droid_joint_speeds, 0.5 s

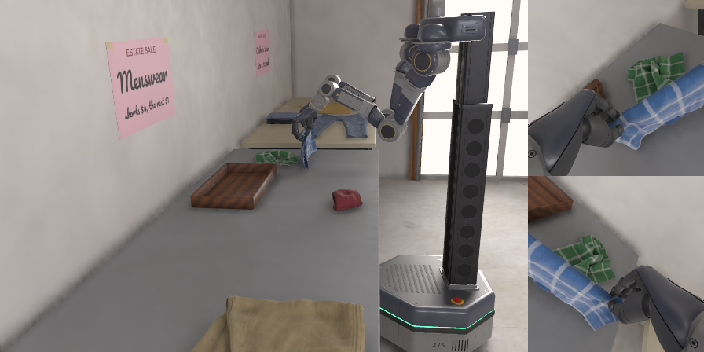R joints -5 24 16 97 0 -84 -10, 543 -241 898, 0 0 -100, 100 -2 0, 0, tips 16 42 123, 22 55 125, 4 54 124, -12 50 122, -27 52 109. L joints -40 34 16 82 -22 -80 18, 553 -16 898, 0 0 -100, -100 6 0, 0, tips 15 -42 123, 21 -56 125, 4 -53 124, -13 -49 122, -28 -51 109. Torso joints 599. Base. Camera 389 1973 1357, 16 -94 -30, -99 -15 -5

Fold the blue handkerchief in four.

[-0.01, -0.18, 0.01, 0.04, 0.05, 0.16, 0.01, 1.00, 0.000, 0.000, 0.000, 0.000, 0.000, 0.000, 0.000, 0.000, 0.000, 0.000, 0.000, 0.000, 0.000, 0.000, 0.000, -0.04, -0.15, -0.01, 0.04, -0.01, 0.11, 0.08, 1.00, 0.000, 0.000, 0.000, 0.000, 0.000, 0.000, 0.000, 0.000, 0.000, 0.000, 0.000, 0.000, 0.000, 0.000, 0.000, 0.000, 0.000, 0.000, 0.000]
